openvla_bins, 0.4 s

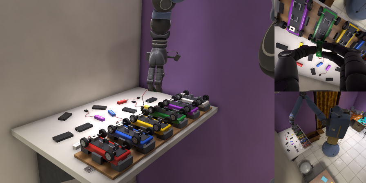R 81 -6 979, -3 95 31, -28 28 -92, 11, tips 0 -19 159, 15 14 160, -15 14 160. Base. Camera 1231, 3 -95 -31

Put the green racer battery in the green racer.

145 158 126 127 143 132 0 128 128 128 128 128 128 128 128 128 128 128 128
